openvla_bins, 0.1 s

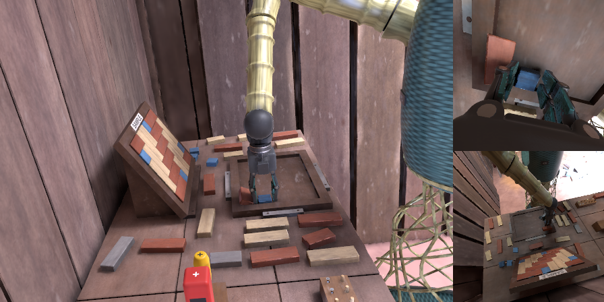R 117 132 1124, 11 90 42, 99 -11 -3, 49. Base. Camera 642, -10 -90 -42

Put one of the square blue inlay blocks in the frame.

128 128 128 128 128 128 123 128 128 128
